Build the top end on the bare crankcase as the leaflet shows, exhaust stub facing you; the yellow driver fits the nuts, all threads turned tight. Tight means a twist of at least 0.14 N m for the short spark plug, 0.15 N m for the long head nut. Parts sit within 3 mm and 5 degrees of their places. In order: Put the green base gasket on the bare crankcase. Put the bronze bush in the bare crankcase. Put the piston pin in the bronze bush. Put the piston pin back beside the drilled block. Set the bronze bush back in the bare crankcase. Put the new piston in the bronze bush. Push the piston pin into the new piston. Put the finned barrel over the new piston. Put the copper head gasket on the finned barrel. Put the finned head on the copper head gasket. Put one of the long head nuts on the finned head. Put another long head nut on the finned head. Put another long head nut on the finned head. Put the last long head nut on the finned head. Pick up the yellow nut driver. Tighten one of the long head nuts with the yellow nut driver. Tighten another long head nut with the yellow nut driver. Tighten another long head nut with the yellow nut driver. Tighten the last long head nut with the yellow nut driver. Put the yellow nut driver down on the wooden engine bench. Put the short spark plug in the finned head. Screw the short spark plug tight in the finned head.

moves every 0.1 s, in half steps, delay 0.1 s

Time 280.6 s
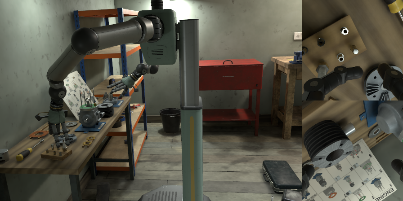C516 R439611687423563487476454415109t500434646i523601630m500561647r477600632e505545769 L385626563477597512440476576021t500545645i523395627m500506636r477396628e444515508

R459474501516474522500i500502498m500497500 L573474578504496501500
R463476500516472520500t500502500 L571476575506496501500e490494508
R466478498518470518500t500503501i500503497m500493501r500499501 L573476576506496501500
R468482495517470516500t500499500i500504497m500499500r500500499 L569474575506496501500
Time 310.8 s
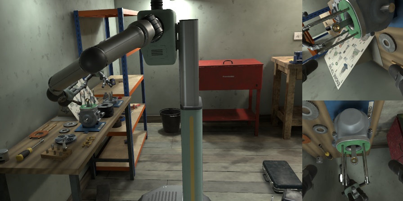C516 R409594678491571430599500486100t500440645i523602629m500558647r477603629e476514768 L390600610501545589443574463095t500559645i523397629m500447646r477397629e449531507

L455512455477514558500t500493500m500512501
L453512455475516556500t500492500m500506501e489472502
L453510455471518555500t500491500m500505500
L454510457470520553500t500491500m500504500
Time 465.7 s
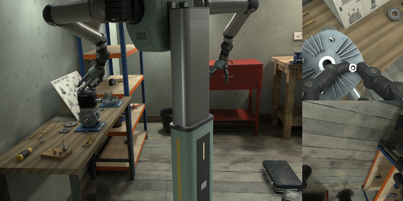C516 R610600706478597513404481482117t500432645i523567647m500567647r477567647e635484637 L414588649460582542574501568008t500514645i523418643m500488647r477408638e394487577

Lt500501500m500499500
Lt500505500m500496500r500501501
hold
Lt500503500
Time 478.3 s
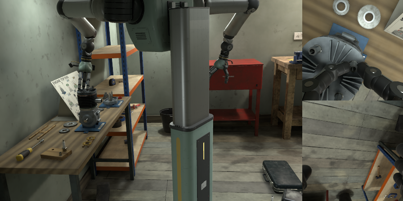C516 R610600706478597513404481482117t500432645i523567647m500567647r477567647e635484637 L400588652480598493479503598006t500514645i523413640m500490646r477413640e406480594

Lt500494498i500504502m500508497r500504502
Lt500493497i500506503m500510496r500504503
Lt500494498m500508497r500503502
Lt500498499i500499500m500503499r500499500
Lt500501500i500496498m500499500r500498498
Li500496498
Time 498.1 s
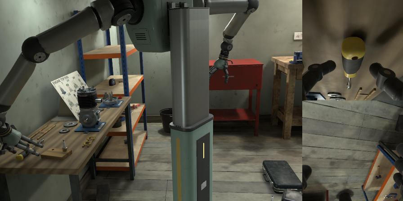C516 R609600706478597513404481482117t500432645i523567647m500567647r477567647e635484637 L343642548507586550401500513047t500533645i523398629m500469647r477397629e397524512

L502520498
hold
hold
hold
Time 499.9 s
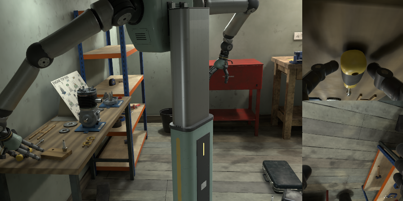C516 R609600706478597513404481482117t500432645i523567647m500567647r477567647e635484637 L343645547507586550401500513037t500529645i523398629m500474647r477397629e397526514

Lt500495500m500505500
Lt500495500m500505500
Lt500495500m500500499
Lt500491497i500502502m500515495r500501501
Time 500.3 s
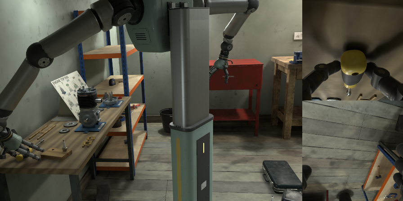C516 R609600706478597513404481482117t500432645i523567647m500567647r477567647e635484637 L343645547507586550401500513030t500524645i523398629m500477647r477397629e397526514

Lt500482493i500504504m500530487r500504504
Lt500474488i500506505m500541478r500507506
Li500506505m500539479r500507506
Li500506505m500540479r500507505
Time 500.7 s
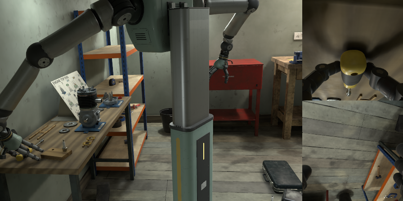C516 R609600706478597513404481482117t500432645i523567647m500567647r477567647e635484637 L343646547507586550401500513026t500522644i523403634m500479646r477403634e397526514

Lt500475489i500506505r500507505
Li500507505r500506504
Lr500507504
hold
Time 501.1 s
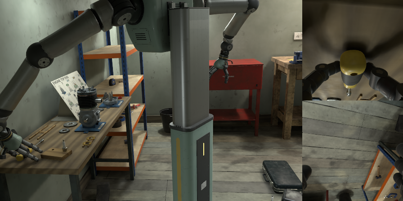C516 R609600706478597513404481482117t500432645i523567647m500567647r477567647e635484637 L343646547507586550401500513026t500522644i523410639m500479646r477411640e397526514

Li500503502r500506503
Li500504502r500506503
L502498498r500506503
Lr500506503
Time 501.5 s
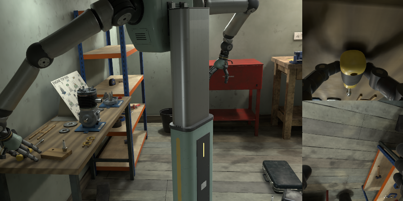C516 R609600706478597513404481482117t500432645i523567647m500567647r477567647e635484637 L344645547507586550401500513026t500522644i523414641m500479646r477418643e397526514

Li500504502
L500498498i500505502
hold
Li500505502
L500492498i500505502
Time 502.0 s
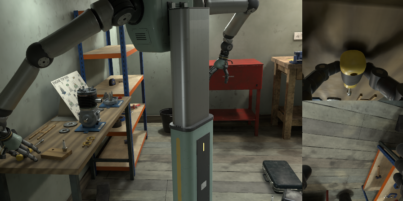C516 R609600706478597513404481482117t500432645i523567647m500567647r477567647e635484637 L344645547507586550401500513026t500522644i523418643m500479646r477422645e397526513

L502482498
L500462500
L503442503502502502500
L515424518501512513500
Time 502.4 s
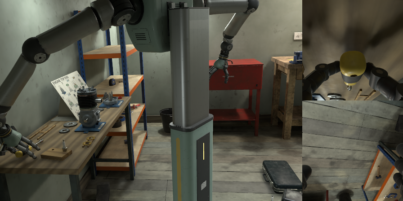C516 R609600706478597513404481482117t500432645i523567647m500567647r477567647e635484637 L344638548506586550401499513026t500522644i523422644m500479646r477422645e395517507

L528412533503524525500
L536406543503530531500
L541406548503532533500
L542406552504534536500
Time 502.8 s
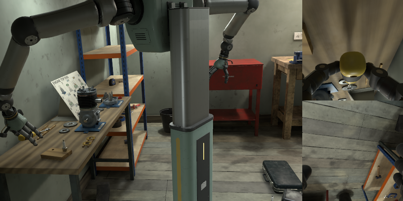C516 R609600706478597513404481482117t500432645i523567647m500567647r477567647e635484637 L350619556497586550408477533026t500522644i523422645m500479646r477422645e398500492

L540408552504534536500
L540408550505534534500
L540410550503534533500
L538410549500532535500
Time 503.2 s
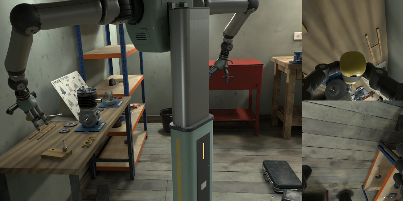C516 R609600706478597513404481482117t500432645i523567647m500567647r477567647e635484637 L358599567487583554429454553026t500522644i523422645m500479646r477422645e405493481

L538408549500532537500
L538408549498532536500
L538408549496530536500
L538410549496530536500
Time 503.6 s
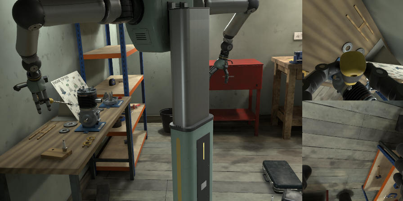C516 R609600706478597513404481482117t500432645i523567647m500567647r477567647e635484637 L366579578477579556458440568026t500522644i523422645m500479646r477422645e410490475

L538410551494530538500
L538408551494528538500
L538410549494528538500
L536410549494528538500
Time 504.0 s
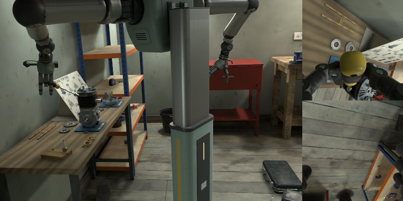C516 R609600706478597513404481482117t500432645i523567647m500567647r477567647e635484637 L374559590467574559493436577026t500522644i523422645m500479646r477422645e410488475

L538412551492528537500
L538420558490526537500e461482547
L538430568489526539500e448470568
L537450584485524540500e429468607
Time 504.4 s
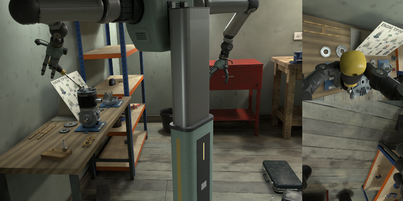C516 R609600706478597514404481482117t500432645i523567647m500567647r477567647e635484637 L382542603459568561527445579026t500522644i523422645m500479646r477422645e402484484

L536470594483522539500e419466642
L540482603483522539500e430460667
L536482604483522539500e450452677
L539480603483520539500e471454684
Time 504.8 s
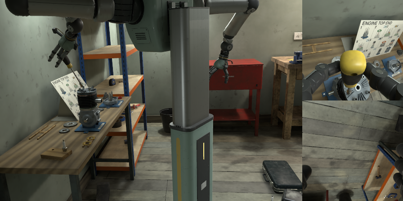C516 R609600706478597513404481482117t500432645i523567647m500567647r477567647e635484637 L389537624450562560554468578026t500522644i523422645m500479646r477422645e387475518

L541480599483520539500e497442688
L542484595483520537500e524422676
L536488586484518533500e546414654
L524500550491512523500e538444597
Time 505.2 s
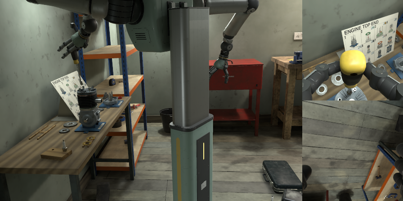C516 R610600706478597513404481482117t500432645i523567647m500567647r477567647e635484637 L397533646442555561571496571026t500522644i523422645m500479646r477422645e391460556

L509512514e518478539
L499510496
hold
L499500496
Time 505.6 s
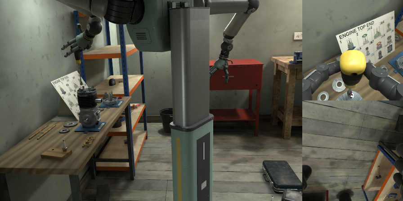C516 R609600706478597513404481482117t500432645i523567647m500567647r477567647e635484637 L398535648441553561572499569026t500522644i523422645m500479646r477422645e393457561

hold
hold
hold
L508502502498502502500
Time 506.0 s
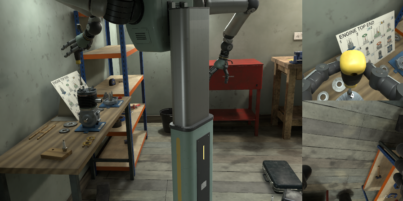C516 R610600706478597513404480482117t500432645i523567647m500567647r477567647e635484637 L398535649442553561572499569026t500522644i523422645m500479646r477422645e393457561

L513506505498504502500
L515508507498506502500
L511508507
L505504503
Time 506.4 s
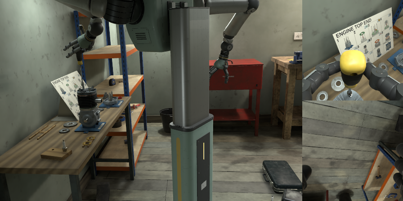C516 R609600706478597513404481482117t500432645i523567647m500567647r477567647e635484637 L400537651443554562574501567026t500522644i523422645m500479646r477422645e394458564

L502500498
hold
hold
hold
hold
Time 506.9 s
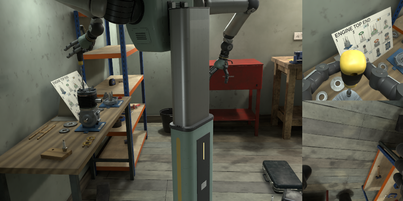C516 R609600706478597513404481482117t500432645i523567647m500567647r477567647e635484637 L401537651443554562574501567026t500522644i523422645m500479646r477422645e394458565

hold
L500502498
L500506498
L501510496
L499498496
hold
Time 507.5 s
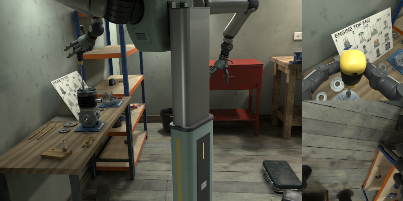C516 R610600706478597513404480482117t500432645i523567647m500567647r477567647e635484637 L401537651443553562574501567026t500522644i523422645m500478646r477422645e394459565

hold
hold
hold
hold
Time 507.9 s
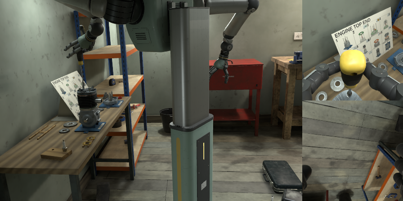C516 R609600706478597513404481482117t500432645i523567647m500567647r477567647e635484637 L401537651443554562574501567026t500522644i523422645m500478646r477422645e394458564

L501500496
L501502496
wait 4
L499502496
L497502495
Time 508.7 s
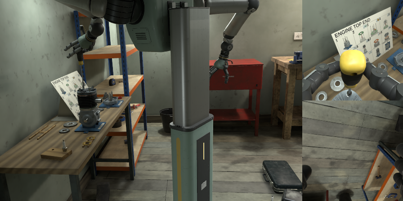C516 R610600706478597513404481482117t500432645i523567647m500567647r477567647e635484637 L401537651443554562574501567026t500522644i523422645m500478646r477422645e394459565

hold
L497504497
L498508498
L499510496
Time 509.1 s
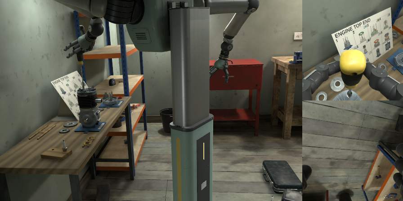C516 R610600706478597513404480482117t500432645i523567647m500567647r477567647e635484637 L400537651443553562574501567026t500522644i523422645m500478646r477422645e393459564

L499498496
hold
Lm500540478
hold
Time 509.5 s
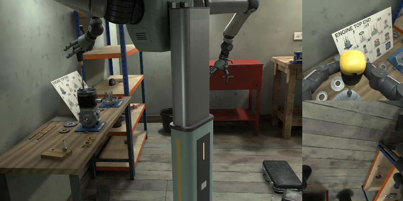C516 R609600706478597513404481482117t500432645i523567647m500567647r477567647e635484637 L400538651443554562574501567026t500522644i523422645m500478646r477422645e393459564

hold
hold
L501498496500502500500
L501498496500506500500
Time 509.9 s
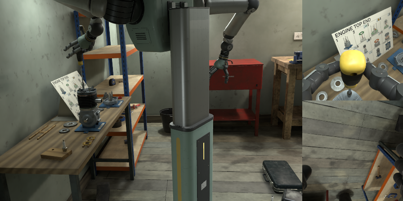C516 R610600706478597513404480482117t500432645i523567647m500567647r477567647e635484637 L400537651443554562575501567026t500522644i523422645m500478646r477422645e393459563

L499500496500510500500
L497500493500516500500
L497500493500522500500
L497500493500524500500
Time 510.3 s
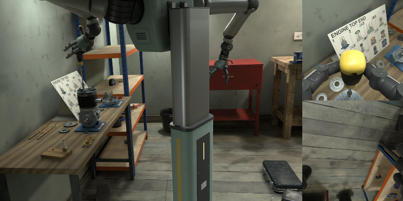C516 R609600706478597513404480482117t500432645i523567647m500567647r477567647e635484637 L400538651451554568582502558026t500522644i523422645m500478646r477422645e389462552

L499500494500524500500
L499500496502524500500
L499500496502526500500
L499502496500526500500
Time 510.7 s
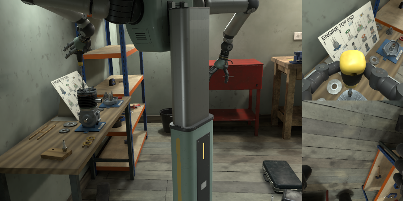C516 R610600706478597513404480482117t500432645i523567647m500567647r477567647e635484637 L400538651463554576590502543026t500522644i523422645m500478646r477422645e386468536

L499500496500524500500
L497500495500524500500
L497500495500522500500
L499500496500518500500
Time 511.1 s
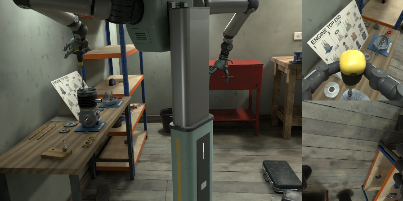C516 R609600706478597513404481482117t500432645i523567647m500567647r477567647e635484637 L400538651477554581596502527026t500522644i523422645m500478646r477422645e386471526

L499500496500514500500
L499500496
hold
hold
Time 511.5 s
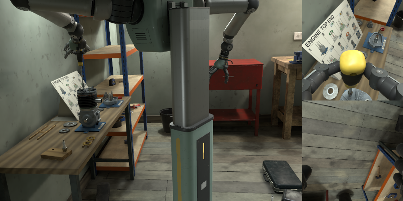C516 R609600706478597513404481482117t500432645i523567647m500567647r477567647e635484637 L400539650482554582598502521026t500522644i523422645m500478646r477422645e386472524

L501496496
L501494496
hold
L500494498
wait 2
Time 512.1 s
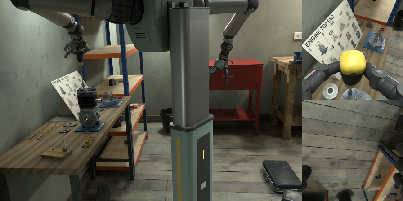C516 R609600706478597513404481482117t500432645i523567647m500567647r477567647e635484637 L400538651482554582598502521026t500522644i523422645m500478646r477422645e387472524

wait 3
L500498498
hold
L500500498
L500502498
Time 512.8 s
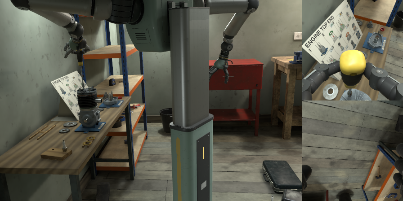C516 R609600706478597513404481482117t500432645i523567647m500567647r477567647e635484637 L400538651482554582598502521026t500522644i523422645m500478646r477422645e386472524

L501504496
L501508496t500476490m500541477
L499508496
L499508496
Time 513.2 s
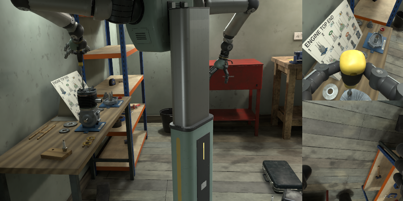C516 R610600706478597513404481482117t500432645i523567647m500567647r477567647e635484637 L400539651482554582598502521026t500522644i523422645m500478646r477422645e386473524

L501508496
L501508496
L501498496
hold
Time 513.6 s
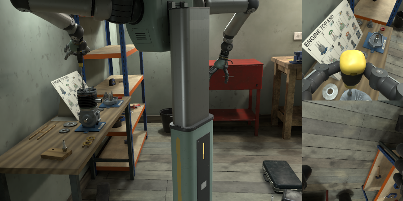C516 R610600706478597513404481482117t500432645i523567647m500567647r477567647e635484637 L400540651482554582598502521026t500522644i523422645m500478646r477422645e386473524

hold
hold
hold
hold
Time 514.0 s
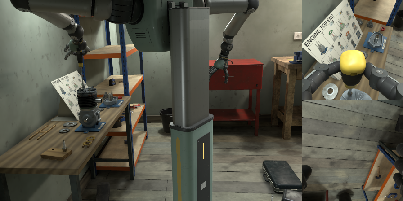C516 R609600706478597513404481482117t500432645i523567647m500567647r477567647e635484637 L400540651482554582598502521026t500522644i523422645m500478646r477422645e386473524

L501500496500502500500
L498502498500508500500
L498504498500512500500
L499506496500514500500
L497508493500512500500
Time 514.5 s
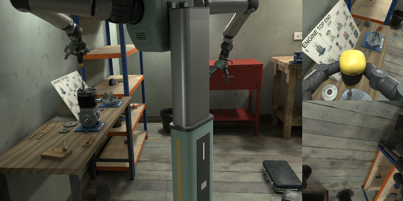C516 R610600706478597513404481482117t500432645i523567647m500567647r477567647e635484637 L400540651487554583599502515026t500522644i523422645m500478646r477422645e386474522

hold
L498498498500500500500
hold
hold
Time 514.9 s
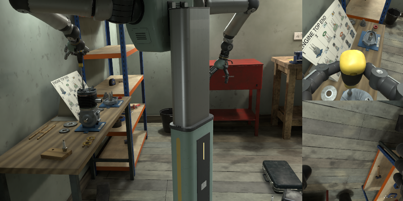C516 R610600706478597513404481482117t500432645i523567647m500567647r477567647e635484637 L400540651490554584599501511026t500522644i523422645m500478646r477422645e387474521

hold
hold
hold
L501500496
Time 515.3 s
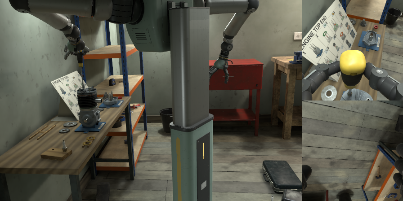C516 R610600706478597513404481482117t500432645i523567647m500567647r477567647e635484637 L400540651490554584599501511026t500522644i523422645m500478646r477422645e387474521

L500502498500504500500
L500504498500510500500
L501506496500514500500e502490500
L499508496500514500500e503472505
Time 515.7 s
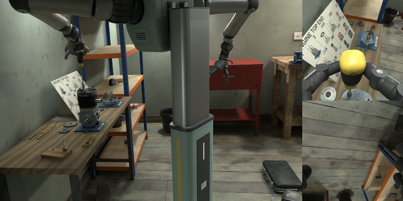C516 R610600706478597513404481482117t500432645i523567647m500567647r477567647e635484637 L400540651495554584600501505026t500522644i523422645m500478646r477422645e387474521

L497508495500510500500e504474511
hold
hold
hold
